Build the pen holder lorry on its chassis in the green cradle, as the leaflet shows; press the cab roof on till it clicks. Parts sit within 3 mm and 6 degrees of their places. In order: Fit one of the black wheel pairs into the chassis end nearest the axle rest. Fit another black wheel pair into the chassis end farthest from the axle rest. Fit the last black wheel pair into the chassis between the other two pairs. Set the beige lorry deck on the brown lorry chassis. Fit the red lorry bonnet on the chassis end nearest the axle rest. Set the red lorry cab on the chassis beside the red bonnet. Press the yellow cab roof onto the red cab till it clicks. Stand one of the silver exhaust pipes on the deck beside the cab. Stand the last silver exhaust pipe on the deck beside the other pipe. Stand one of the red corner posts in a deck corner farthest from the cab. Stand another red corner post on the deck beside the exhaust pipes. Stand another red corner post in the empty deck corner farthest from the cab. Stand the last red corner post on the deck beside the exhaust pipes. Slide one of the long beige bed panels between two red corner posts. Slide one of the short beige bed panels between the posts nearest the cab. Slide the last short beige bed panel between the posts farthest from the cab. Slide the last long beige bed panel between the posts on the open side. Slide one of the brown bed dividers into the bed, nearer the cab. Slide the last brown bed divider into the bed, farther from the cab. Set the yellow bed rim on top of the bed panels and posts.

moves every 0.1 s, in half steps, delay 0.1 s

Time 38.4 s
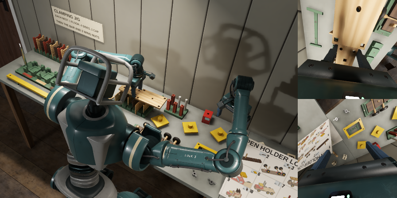C543 R593719450500600500436500577110e573697386 L495763538500600500451500413058e421711553

L562498414499502498500
L563498415500504500500
L565500414
L565500414499502498500
L562502416499504498500
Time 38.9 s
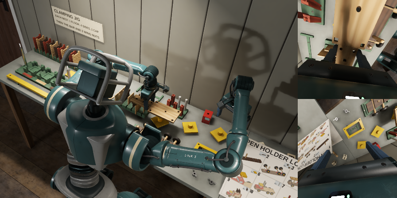C543 R593719450500600500436500577110e573697386 L514763512500600500448500414058e444710546

L558504421
L542512442
L524518467
L512514488499502498500
hold
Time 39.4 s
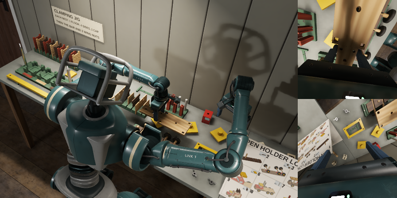C543 R593719450500600500436500577110e573697386 L522766501501600500447500415058e456712538

L500500500
hold
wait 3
L489500486
L481500472
L475498462
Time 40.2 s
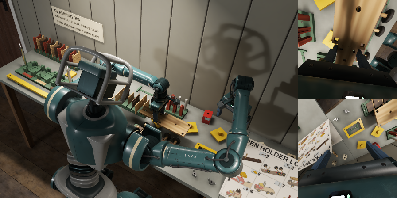C543 R593719450500600500436500577110e573697386 L520767498501600500446500416058e456712538

L473498458
L471500455
L472500456501500502500e504490495
L477502462e506492494
L484506473e508496493
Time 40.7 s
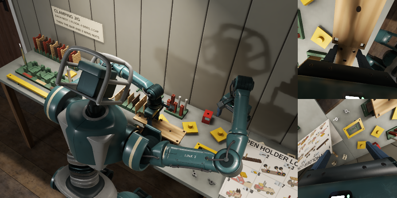C543 R593719450500600500436500577110e573697386 L512767486500600500446500416058e457710537

L492508486
L498508497
L500510500
L500508500
L500504500
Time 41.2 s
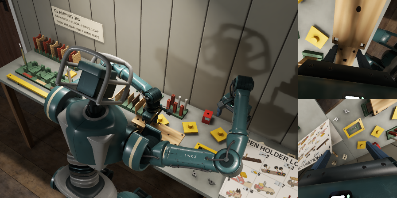C543 R593719450500600500436500577110e573697386 L511769485500600500446500416058e457711537

hold
hold
L500516500
L500532500
L500544500
L500548500
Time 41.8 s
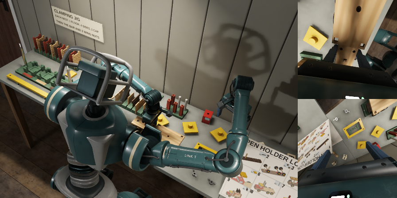C543 R593719450500600500436500577110e573697386 L511774485500600500446500416058e457714537

L500544500
L500536500
L500526500
L500518500
hold
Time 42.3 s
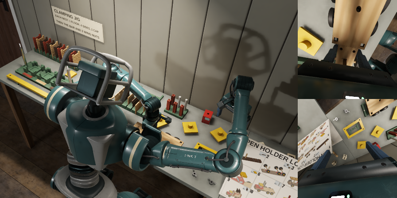C543 R593719450500600500436500577110e573697386 L511784485500600500446500416058e458719537

hold
L500500500
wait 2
L500504500
L500510500
hold
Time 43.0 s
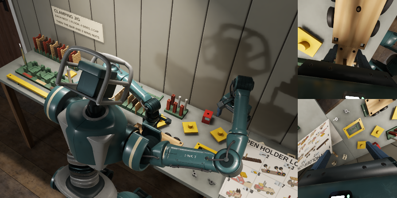C543 R593719450500600500436500577110e573697386 L511786485500600500446500416058e458720537

L500504500500500500511
hold
hold
hold
L500496500
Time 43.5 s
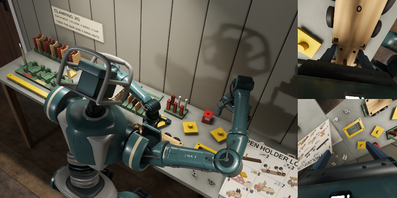C543 R593719450500600500436500577110e573697386 L511786485500600500446500416069e458720537

L500478500500498500500
L500454500500492500492
L500430500498480501500
L499412498496468500500
L499406498496462500500
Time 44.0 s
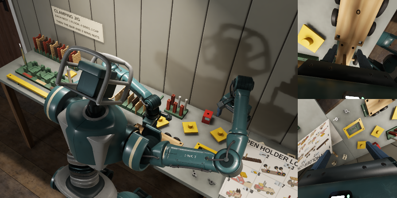C543 R593719450500600500436500577110e573697386 L511775485500600499456499410061e457713537

L494410501497462502500
L472434519497462502500
L445462537497462502500
L427484549497462502500
L421496552497464502500
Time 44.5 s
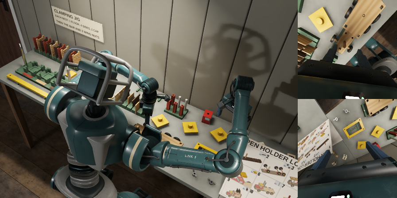C543 R593719450500600500436500577110e573697386 L503757490500600496490496401061e445705544

L421500552495464503500
L420502553495462503500
L421502555496462505500
L421500555496462505500
L420500553496462505500
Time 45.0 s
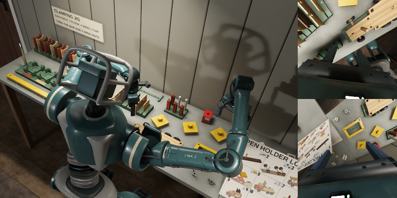C543 R593719450500600500436500577110e573697386 L482757505500600491526492404061e417707553

L420500553496462505500
L422500553498464504500
L421500552497464507500e390504487
L420500553497462507500
L420500553497462507500
